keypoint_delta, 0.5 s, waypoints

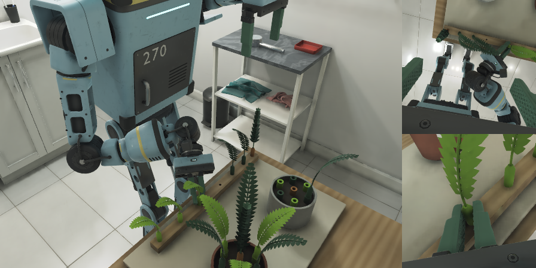R -7 676 568, 16 49 -85, -98 -1 -19, 12. L 136 275 686, 0 100 0, -65 0 -76, 110. Base. Camera 730, 0 62 79, 100 0 0

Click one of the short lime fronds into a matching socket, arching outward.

R465500485560499534577500519 L500500500 B500500500
